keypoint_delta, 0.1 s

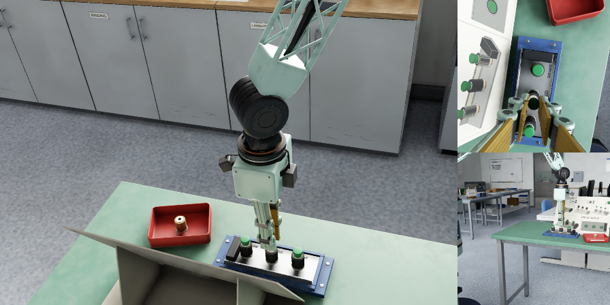R 2 819 720, 1 100 1, 35 -1 94, 19. Camera 921, -7 63 78, 99 11 0

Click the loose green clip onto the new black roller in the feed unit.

R501502501505500516491500480
